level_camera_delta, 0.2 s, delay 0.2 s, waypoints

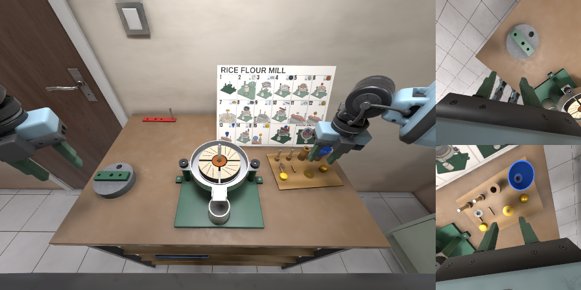R 317 377 297, 0 100 0, 98 0 -19, 44. L -336 275 190, 0 100 0, 85 0 52, 51. Base. Head 0 47. Camera 476, 0 73 68, 100 0 0

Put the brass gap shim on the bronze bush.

R500529499500500500500 L500500500500501500500 B500500500 E500499
